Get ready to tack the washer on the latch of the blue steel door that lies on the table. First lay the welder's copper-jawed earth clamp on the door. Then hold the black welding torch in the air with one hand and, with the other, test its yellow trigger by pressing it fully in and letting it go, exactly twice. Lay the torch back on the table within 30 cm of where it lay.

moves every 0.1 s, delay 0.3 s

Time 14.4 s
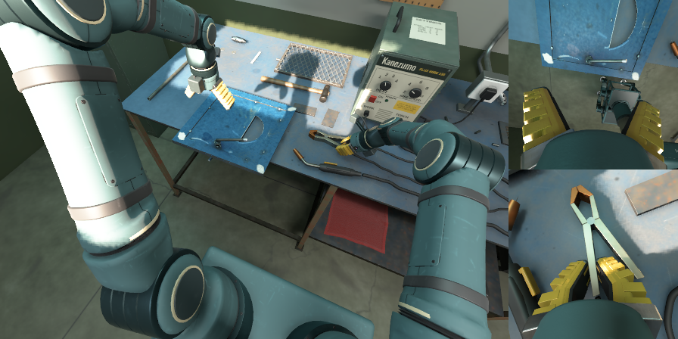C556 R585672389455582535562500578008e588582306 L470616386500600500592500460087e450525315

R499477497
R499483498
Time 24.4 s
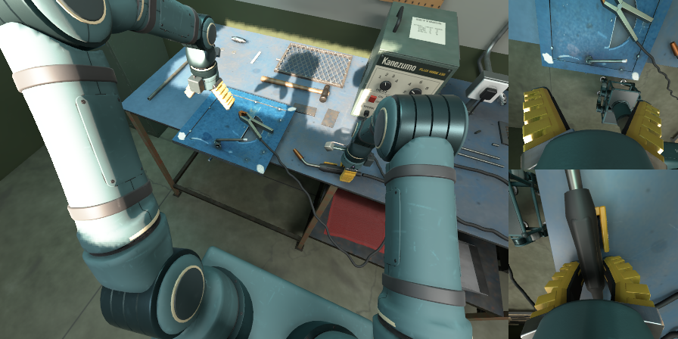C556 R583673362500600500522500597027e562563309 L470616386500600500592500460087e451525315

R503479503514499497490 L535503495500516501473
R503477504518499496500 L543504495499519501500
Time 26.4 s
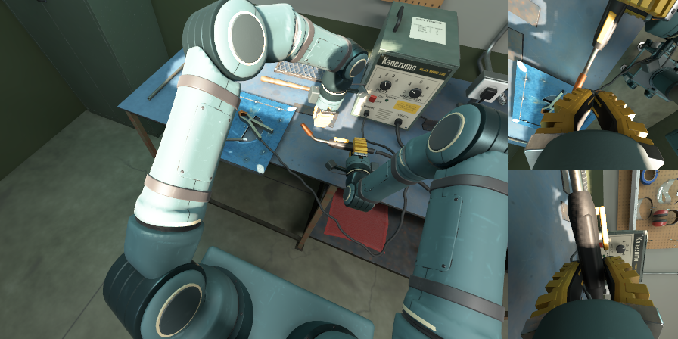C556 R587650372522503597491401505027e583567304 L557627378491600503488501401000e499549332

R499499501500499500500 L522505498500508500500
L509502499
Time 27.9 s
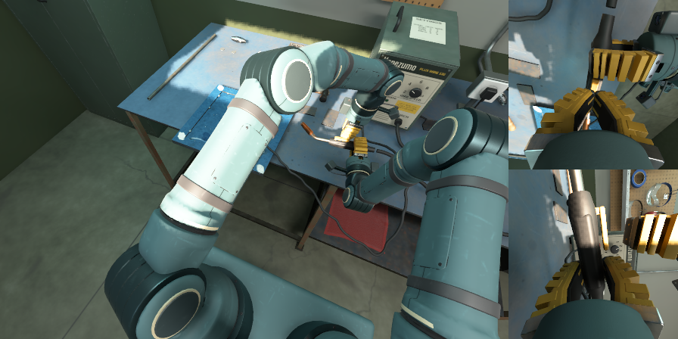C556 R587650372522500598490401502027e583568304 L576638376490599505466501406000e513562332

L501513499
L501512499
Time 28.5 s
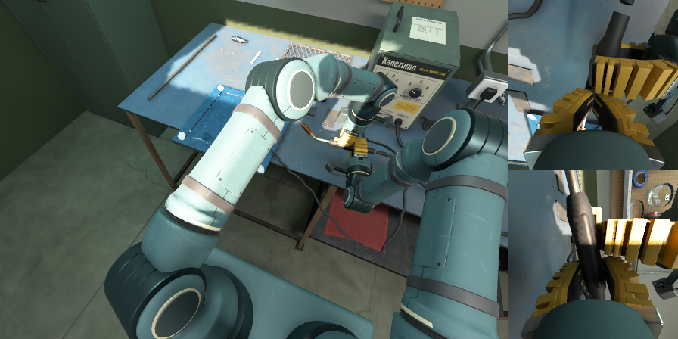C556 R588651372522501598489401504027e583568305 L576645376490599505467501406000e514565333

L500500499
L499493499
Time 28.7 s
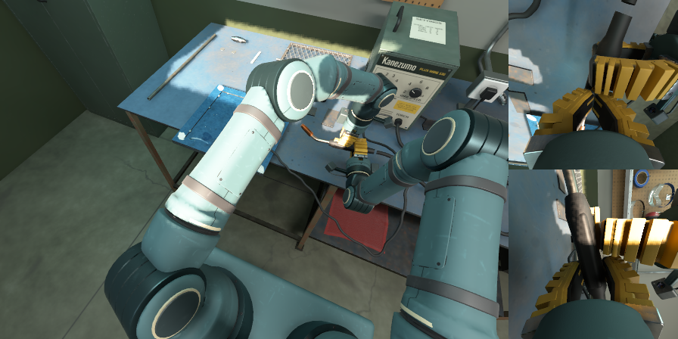C556 R588651372522501597488401504027e583568305 L576646376490599505467501406000e514565333

L499487499
L499485499
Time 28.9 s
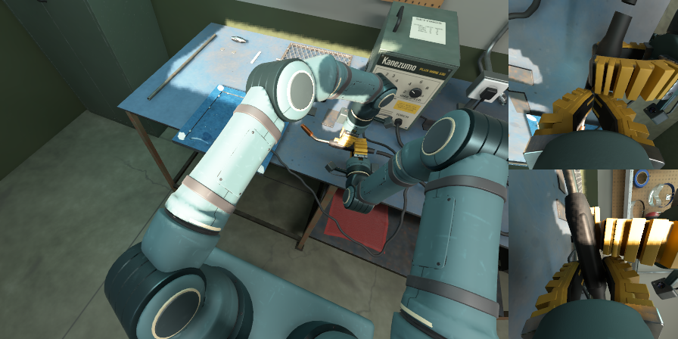C556 R588651372522501597488401504027e583568305 L576646376490599505467501406000e514565333

L499488499
L499492500
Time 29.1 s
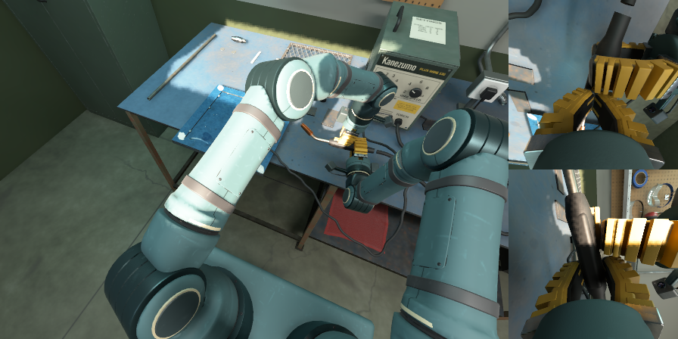C556 R587650372522500598490401503027e583568304 L576643376490599505467501406000e513563332

L500500499
L501506499
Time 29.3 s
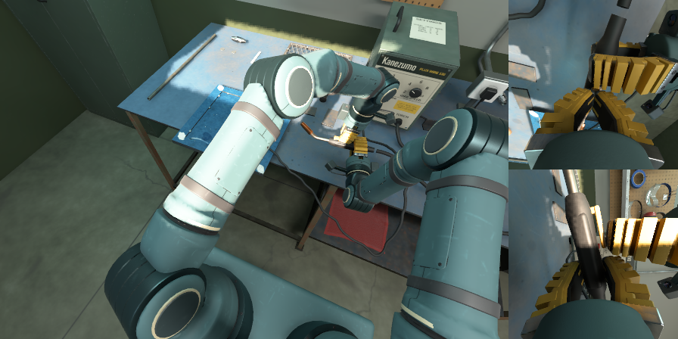C556 R587649372522500598490401502027e583568304 L576641376490599505467501406000e513562332

L501512499
L501514500
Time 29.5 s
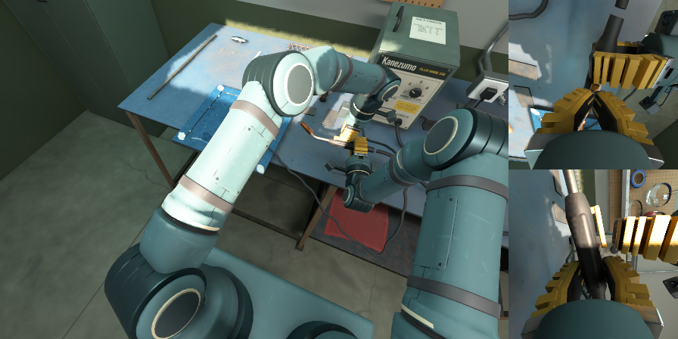C556 R587650372522500598490401502027e583568304 L576639376490599505467501406000e513562332

L501515500
L501514500
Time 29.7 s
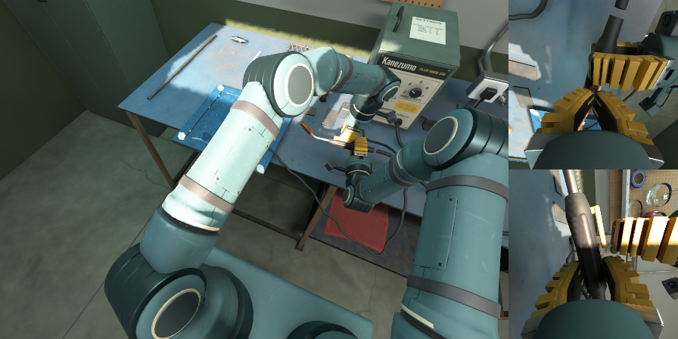C556 R587650372522500598490401502027e583568304 L576641376490599505467501406000e513563332

L500511500
L499510500
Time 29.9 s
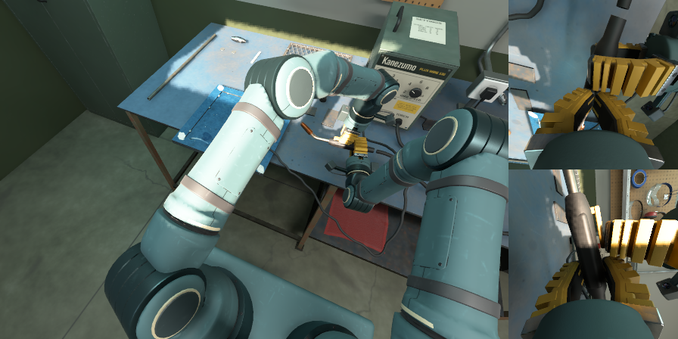C556 R587650372522501598490401503027e583568305 L576644376491599505467501406000e514564332

hold
hold
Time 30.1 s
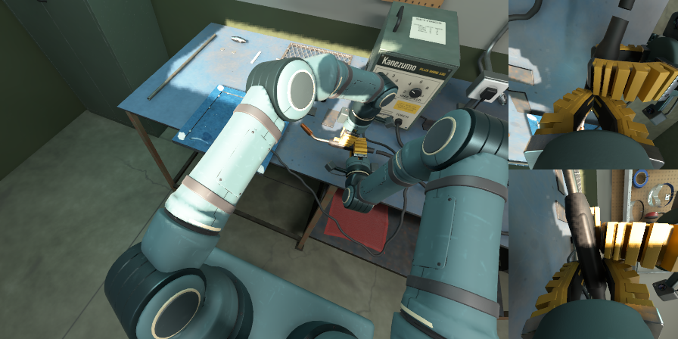C556 R588651372522501597489401504027e583568305 L577645376491599505467501406000e514565332

hold
L499503499
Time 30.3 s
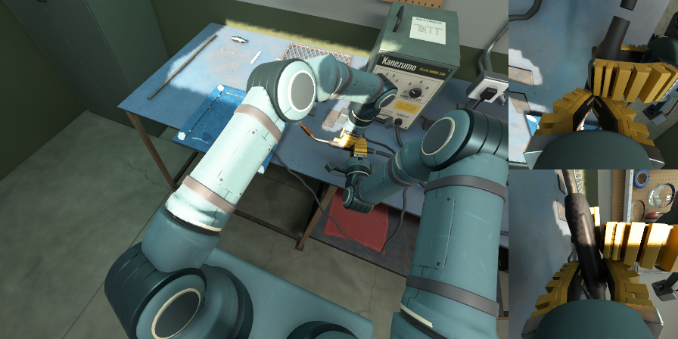C556 R588651372522502598488401504027e583568305 L577646376491599505467501406000e514565333

L499499500
L498492500
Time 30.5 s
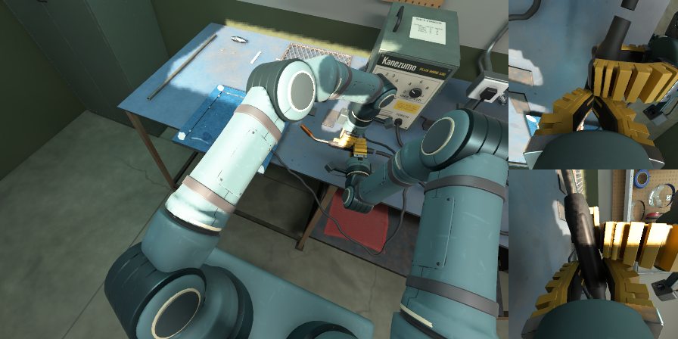C556 R588651372522502598488401504027e583568305 L577646376491599505467501406000e514565333

L497486500
R500499499497501502500e497494499 L496479500
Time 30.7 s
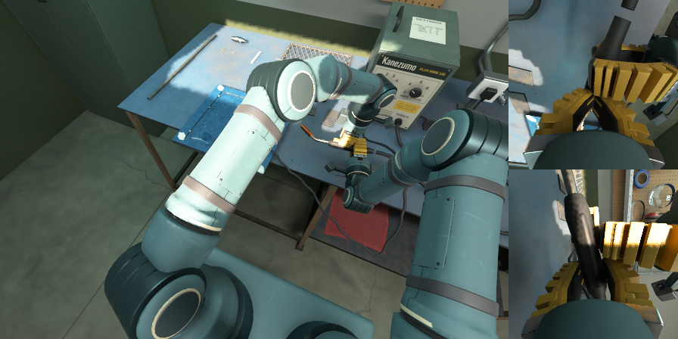C556 R587651372522501598489401504027e583568305 L576645376491599505467501406000e514565332

R499501498492501504500 L493475501500500500515
R498504496485502506500 L480473505
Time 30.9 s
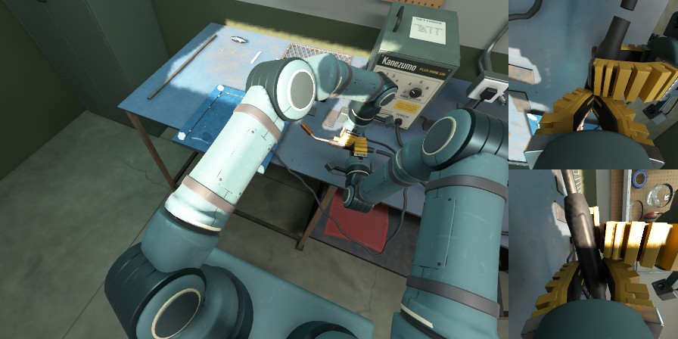C556 R587650372522500598489401503027e583568305 L576644376491599505467501406000e514564332

R498505494479503508500 L465477509500500500536e469477506
R497505494476504509500 L452483513
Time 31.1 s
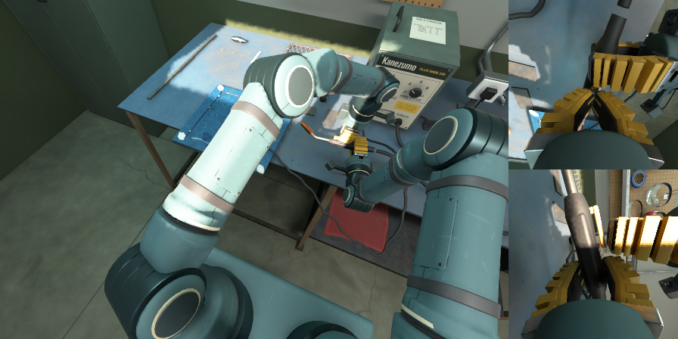C556 R587650372522502597491401504027e583567304 L575640376490599504467501406000e513562332

R497505494475504509500 L445487516500500500540
R498506493474504510500 L442488517500500501539
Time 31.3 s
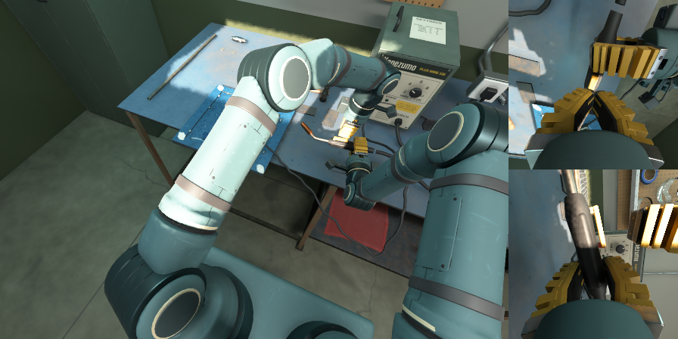C556 R587651371524516596496402518027e582560302 L570633378490599505467501406000e505555333

R498506493474504510500 L443488516499500501537
R498505493474504510500 L442488517
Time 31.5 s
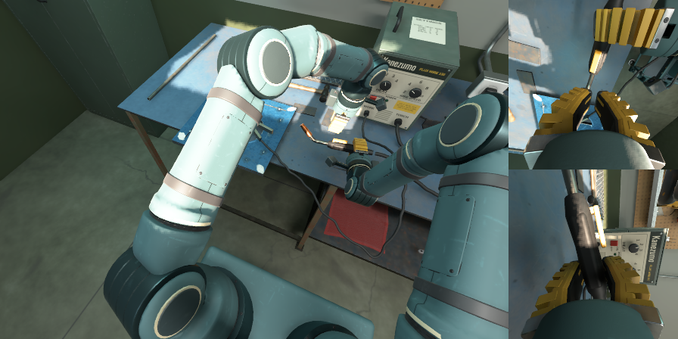C556 R586652370525535590503406535027e581554299 L559630380491599505467502406031e497550334

R496504493475504510500 L445489515500500500512
R497505493474504511500 L455491512
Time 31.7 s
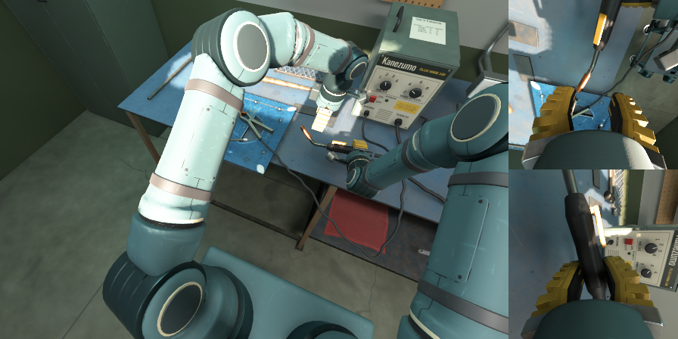C556 R586654369524553581511415552027e579549297 L547628384490599505467501406064e488546334

R497505493474504511500 L469494508
R497505494474504510500 L485497505
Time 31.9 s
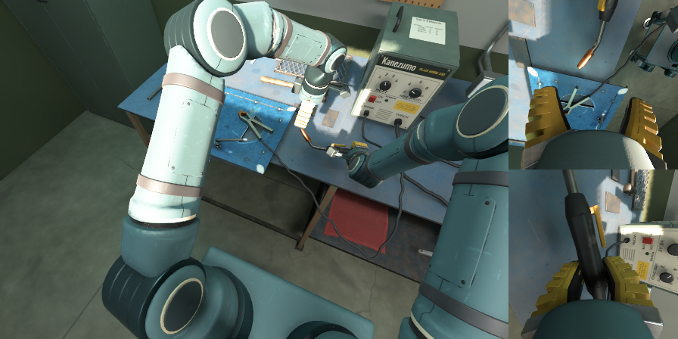C556 R586655367522569569517427566027e575545296 L535625387490599504467501406083e480542333

R496505494475504510500e455512516 L495499502
R497506494476504509500e469519516
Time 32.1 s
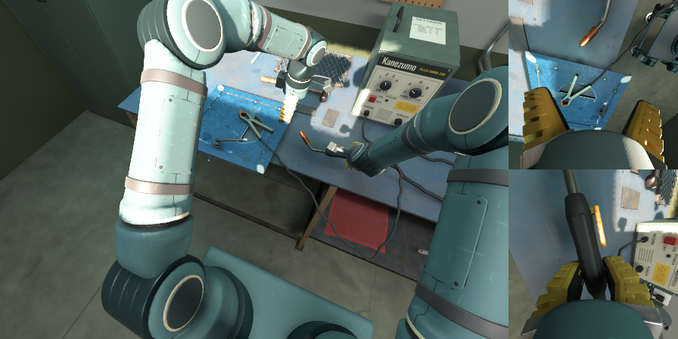C556 R585657366518582554525443578027e568544297 L526624390490599505467501406087e476541333

R499508493478504508500
R499513494482503507500
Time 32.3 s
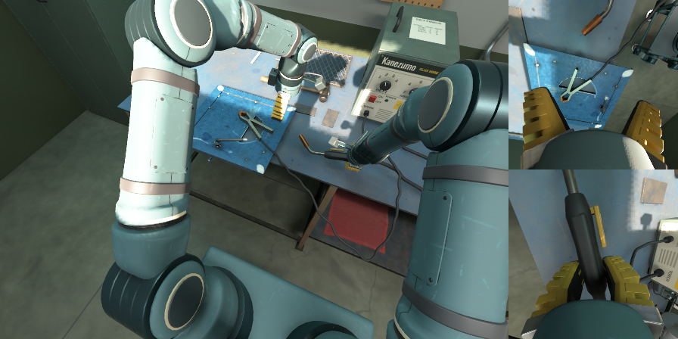C556 R584658365512592538530460587027e558546300 L524623390490599505467501406087e475541332

R498517495485503505500
R499520496490502504500
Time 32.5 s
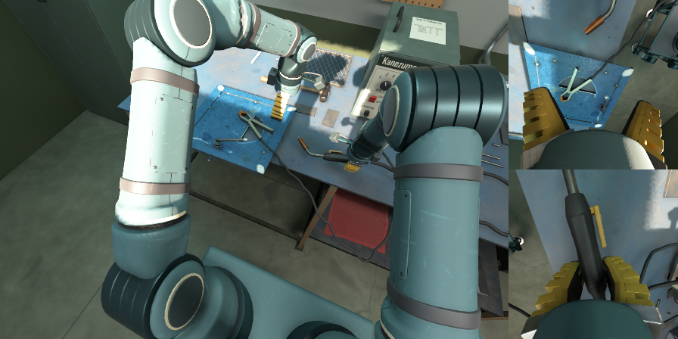C556 R584659364508596525534474590027e555548302 L524623390490599505467501406087e475541332

R499519497494501503500
R500516498497501501500
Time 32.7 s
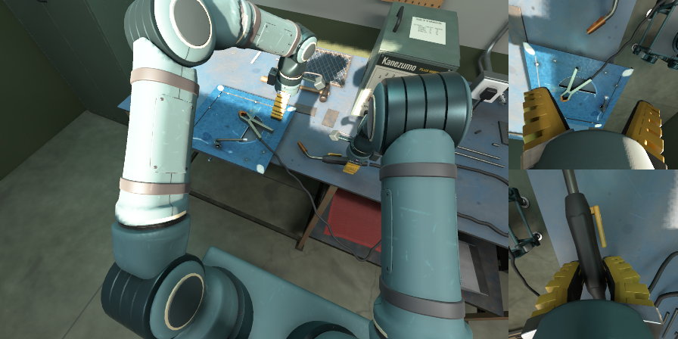C556 R583663363503600509537491592027e553556306 L524623390490599505467501406087e475541332

R500512499
R500510499
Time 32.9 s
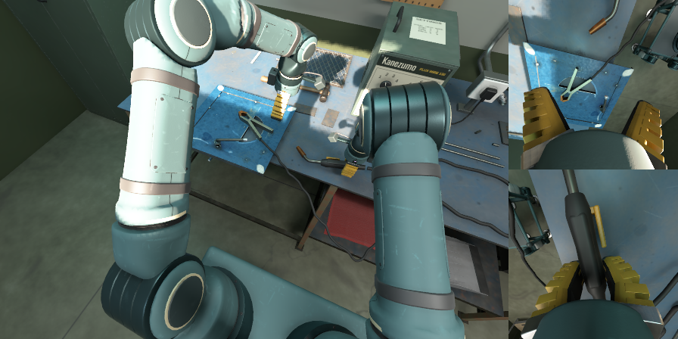C556 R583667362500600502538498592027e554561308 L524623390490599505467501406087e475541332

R500507500
hold
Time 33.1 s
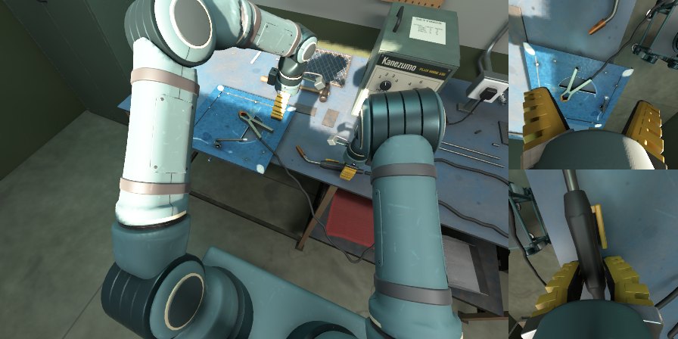C556 R583671362500600500539500592027e554563309 L524623390490599505467501406087e475541333

hold
hold
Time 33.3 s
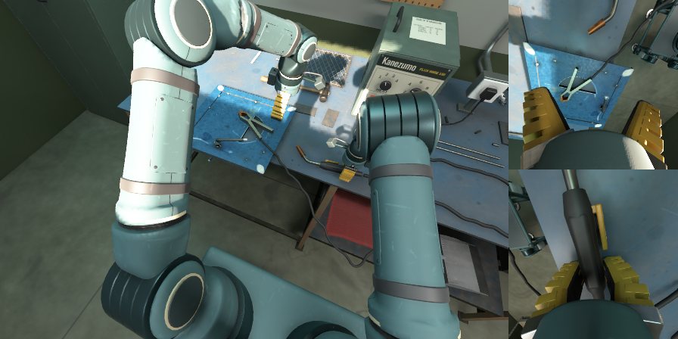C556 R583673362500600500539500592027e555564310 L524623391490599505467501406087e475541333

hold
R500500500500500500527
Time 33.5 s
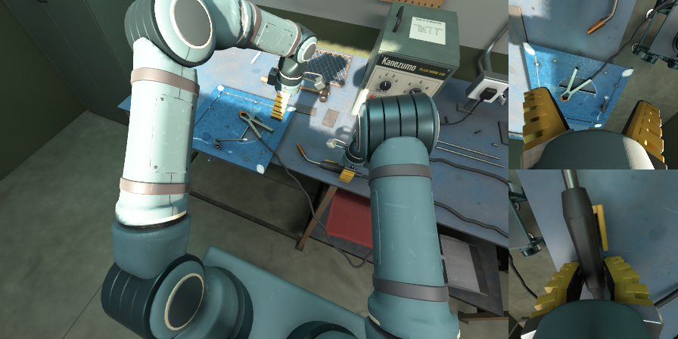C556 R583673362500600500539500592027e555564310 L524623391490599505467501406087e475541333

hold
R500499500
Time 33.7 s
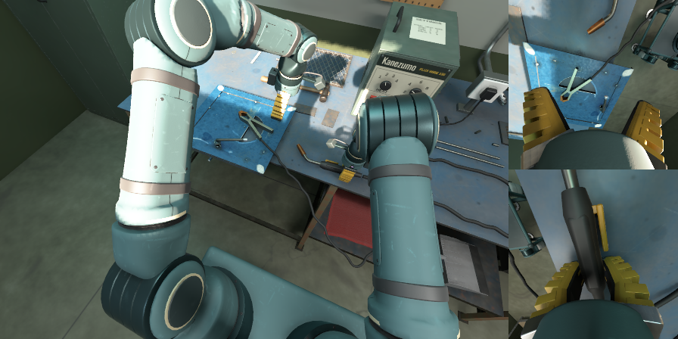C556 R583673362500600500539500592027e555564310 L524623391490599505467501406087e475541333

hold
R500498500
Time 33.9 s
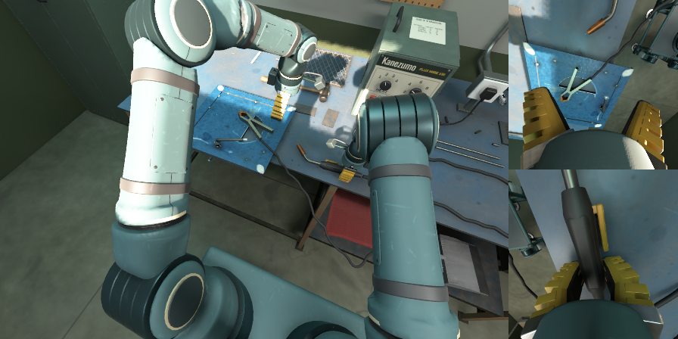C556 R583673362500600500539500592027e555564310 L524623390490599505467501406087e475541333

R500497500
R500492500
R499485499500500500518
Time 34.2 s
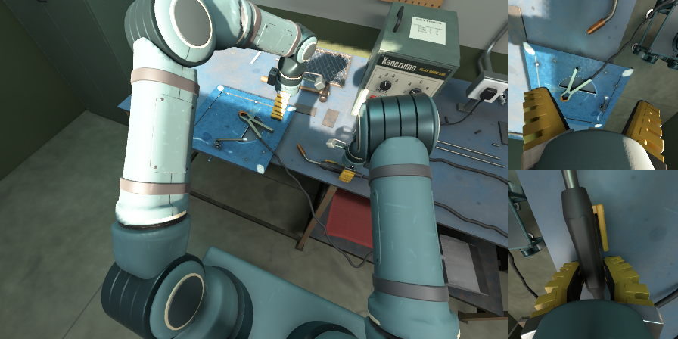C556 R583673362500600500539500592027e555564310 L524623390490599505467501406087e475541333

R499474498
R498465495500500500518
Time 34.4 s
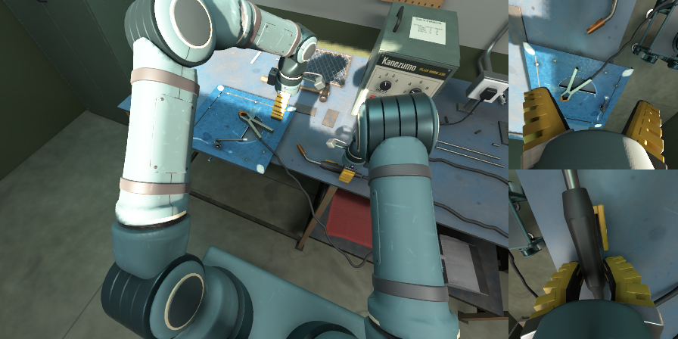C556 R583672362500600500539500592051e554563309 L524623390490599505467501406087e475541333

R496458489
R493455485500500500512
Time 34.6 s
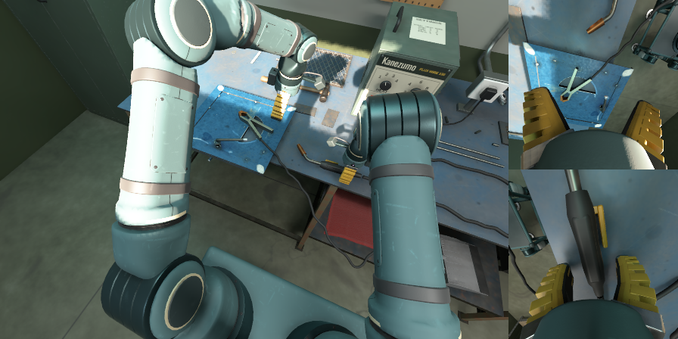C556 R583668362500600500539500592060e554559308 L524623390490599505467501406087e475541333

R493463486
R495474490
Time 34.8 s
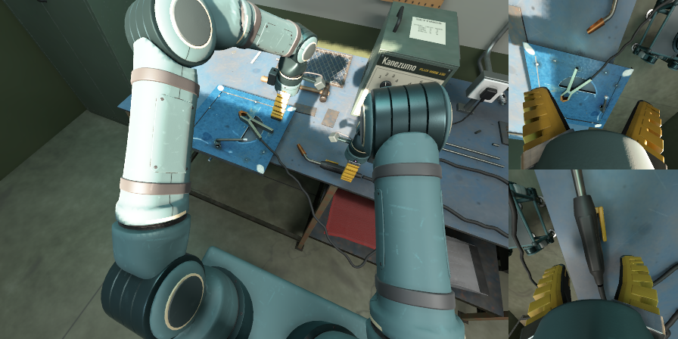C556 R583660360500600500539500592078e552552304 L524623390490599505467501406087e475541333

R498486495499500500500
hold
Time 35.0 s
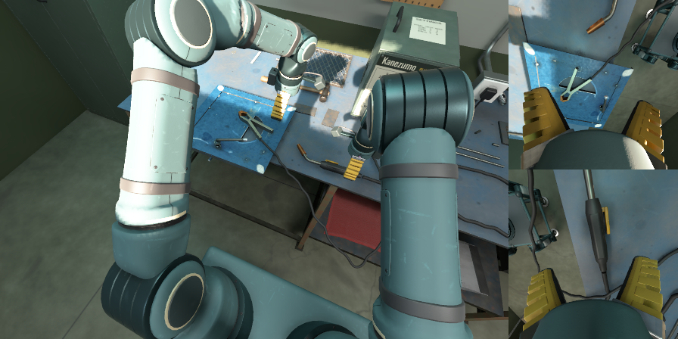C556 R581651357500600501539499592087e551545300 L524623391490599505467501406087e475541333

R500500500
hold
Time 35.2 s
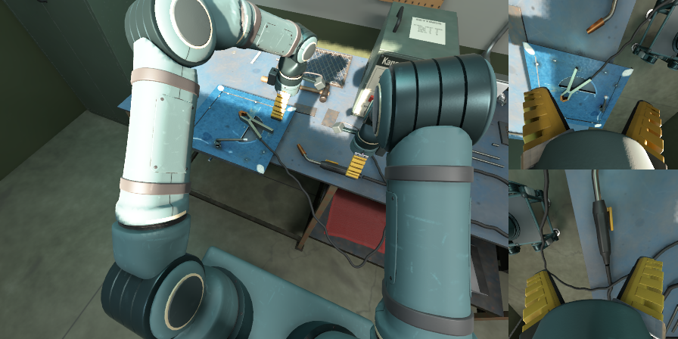C556 R580646355500600501539499592087e550542298 L524623391490599505467501406087e475541333

hold
hold
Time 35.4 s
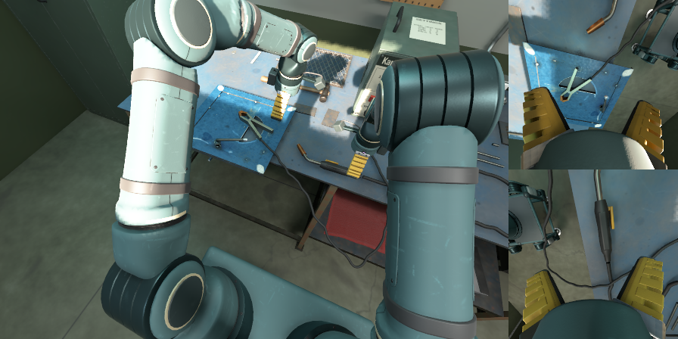C556 R580646355500600500539500592087e550542298 L524623390490599505467501406087e475541333

hold
hold
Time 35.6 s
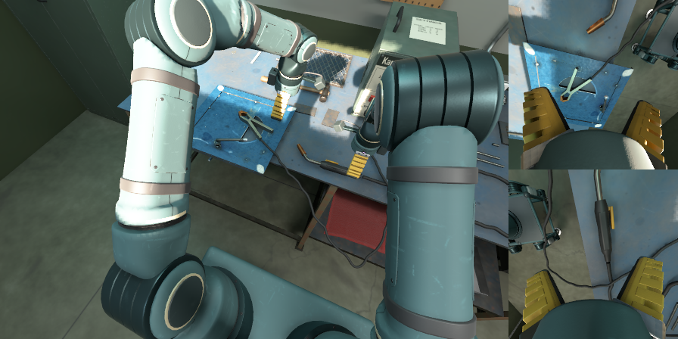C556 R580646355500600500539500592087e550542298 L524623390490599505467501406087e475541333

hold
hold
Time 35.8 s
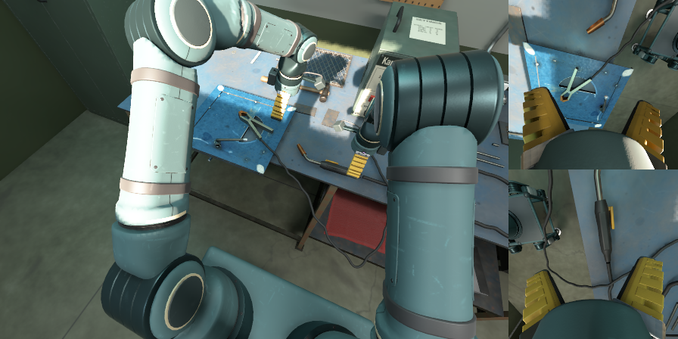C556 R580646355500600500539500592087e550542298 L524623390490599505467501406087e475541333

hold
hold
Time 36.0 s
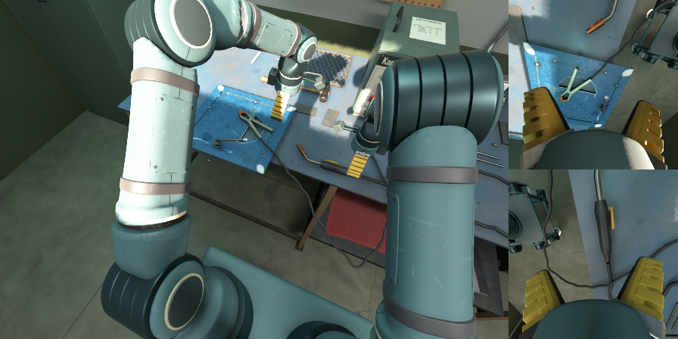C556 R580646355500600500539500592087e550542298 L524623390490599505467501406087e475541333

done
